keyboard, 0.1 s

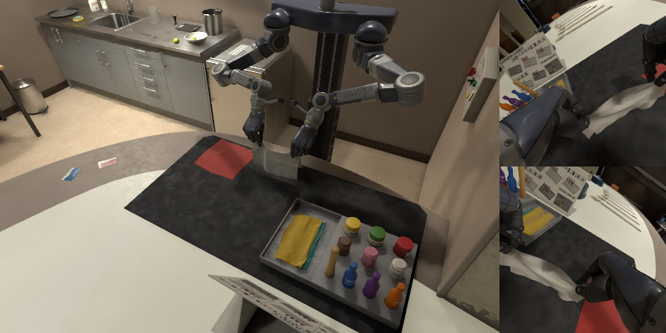R 8 830 1063, 14 98 -11, -50 -3 -86, 0, tips 14 37 125, 18 50 125, 6 45 63, -10 43 56, -22 42 51. L 150 830 980, -15 99 7, 53 2 85, 0, tips 15 -40 123, 16 -54 124, 6 -45 63, -10 -43 56, -22 -42 51. Base. Camera 989, -3 67 74, 100 4 0

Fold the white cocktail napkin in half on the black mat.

R> a4 r1 s5 L> a3 r1 s5
